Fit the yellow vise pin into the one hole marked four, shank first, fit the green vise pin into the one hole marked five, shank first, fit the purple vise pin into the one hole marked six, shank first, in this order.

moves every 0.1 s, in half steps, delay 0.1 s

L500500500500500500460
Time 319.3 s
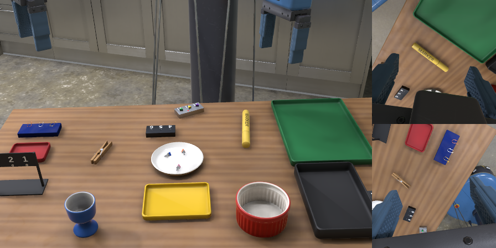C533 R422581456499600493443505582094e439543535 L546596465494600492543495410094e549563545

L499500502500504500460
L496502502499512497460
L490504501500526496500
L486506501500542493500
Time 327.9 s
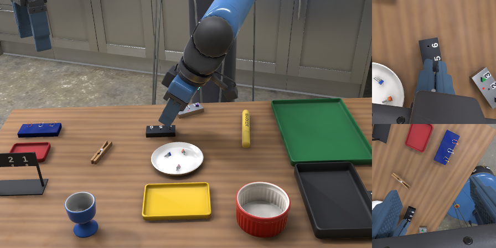C533 R422581456499600493443505582094e439543535 L484628453456588516534500594006e537556516

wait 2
L499502502
L501504503
L501504503
hold
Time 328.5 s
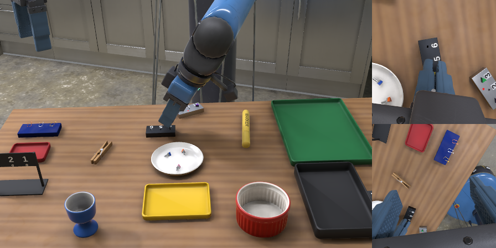C533 R422581456499600493443505582094e439543535 L484629453456588516534500594006e537556516

L500502500
L500502500
L500502500
L500502500
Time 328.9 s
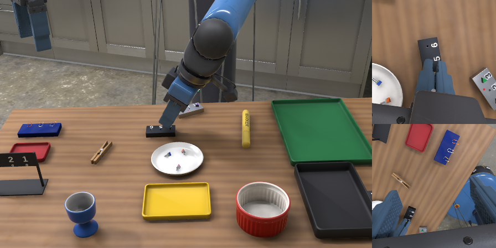C533 R422581456499600493443505582094e439543535 L484630453456588516534500594006e537556516

L500502500
L500502500
hold
hold
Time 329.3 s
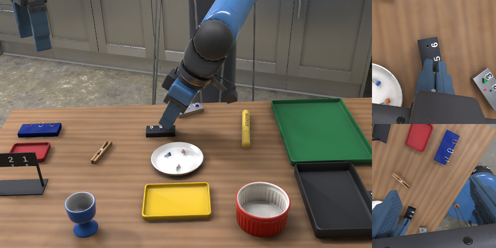C533 R422581456499600493443505582094e439543535 L484630453456588516534500594006e537556516

L500502500
L500506500
L500508500
L499508502
hold
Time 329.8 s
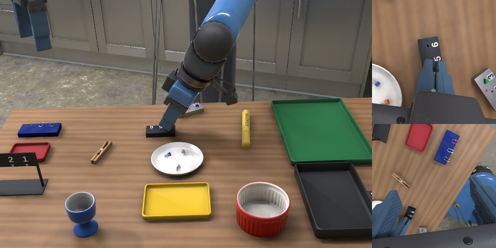C533 R422581456499600493443505582094e439543535 L484632453456588516534500594006e537555515

hold
L500500500
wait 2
L500500500500500500510
L499500502500500500504
hold
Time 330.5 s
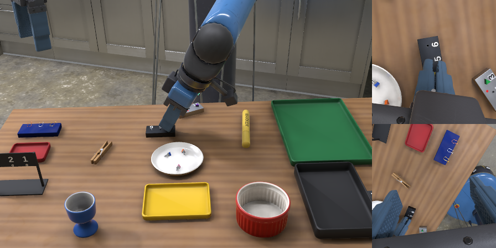C533 R422581456499600493443505582094e439543535 L484632453456588516534500594006e537555515

L500500500
hold
hold
hold
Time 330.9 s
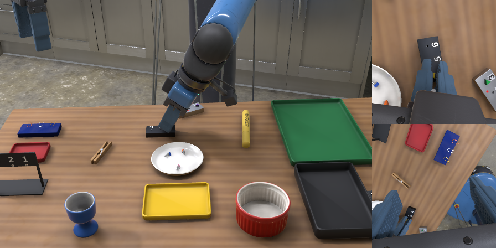C533 R422581456499600493443505582094e439543535 L484632453456588516534500594010e537555515

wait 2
L500492500
L501484503
L502474508
L504468516500498500500
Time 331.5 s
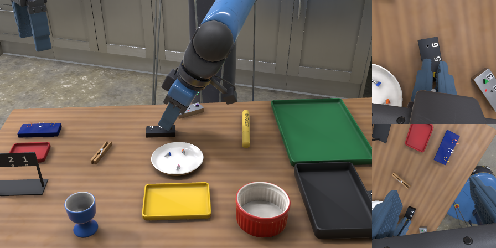C533 R422581456499600493443505582094e439543535 L484629453456588516534500594010e537556517

L512476535501488503500
L516486552501478503500
L517494557500476500500
L515498553500478500500
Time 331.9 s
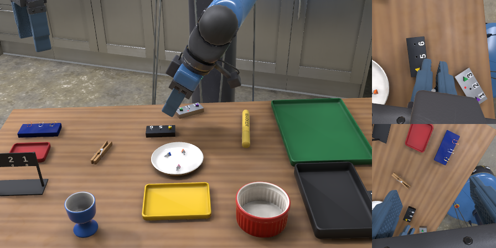C533 R422581456499600493443505582094e438543535 L487625462454588511523500597010e543561531

L514504543502482501500
L510506534502486501500
L507510523500492500500
L506514518
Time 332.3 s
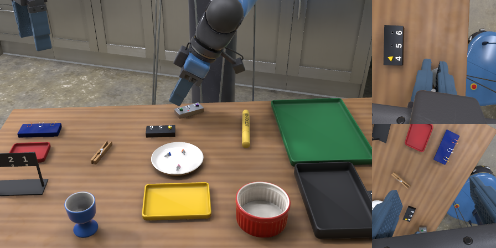C533 R422581456499600493443505582094e439543535 L489625471453588505511500599010e547563542

L503514511
L501512505
hold
hold
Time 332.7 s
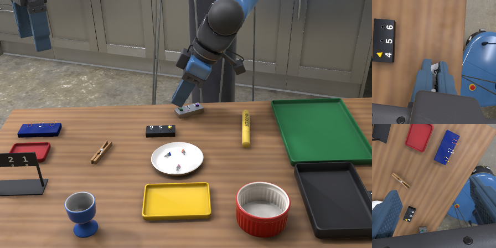C533 R422581456499600493443505582094e439543535 L490628472453588505511500599010e547563543

hold
L500506500500498500500
L500510500
L500510500500498500500
L500510500
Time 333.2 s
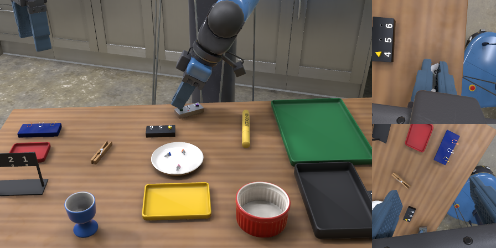C533 R422581456499600493443505582094e439543535 L490630472453588505510500600010e547563542

L500508500
L500506500
L500504500
hold
